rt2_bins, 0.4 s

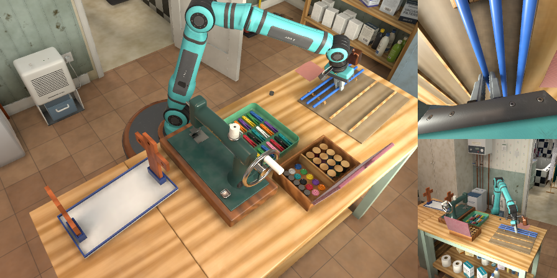R 748 302 29, 24 25 -94, -95 26 -17, 10. Camera 878 -945 996, -35 53 -77, 83 55 0

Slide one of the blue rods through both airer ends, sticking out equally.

0 118 93 166 129 130 92 255
